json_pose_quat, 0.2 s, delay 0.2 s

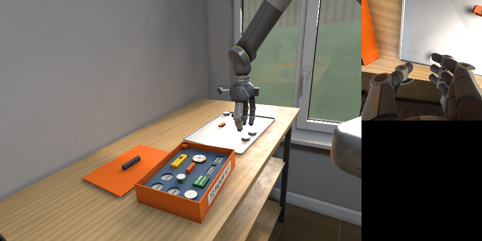R 615 16 106, 0 0 -100, 59 -81 -1, 43, tips 0 -34 176, 30 32 178, 0 32 179, -30 32 178. Base. Camera -116 608 484, 86 -37 -35, -42 -90 -9
{"arm": {"position": [0.615, 0.016, 0.106], "rotation": [0.002, -0.950, -0.312, 0.002], "gripper": 0.043, "thumb": [0.000, -0.034, 0.176], "index": [0.030, 0.032, 0.178], "middle": [0.000, 0.032, 0.179], "ring": [-0.030, 0.032, 0.178]}, "base": [0.000, 0.000, 0.000]}

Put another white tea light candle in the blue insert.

{"arm": {"position": [0.641, -0.026, 0.068], "rotation": [-0.001, -0.949, -0.316, -0.001], "thumb": [0.000, -0.034, 0.175], "index": [0.030, 0.032, 0.179]}}
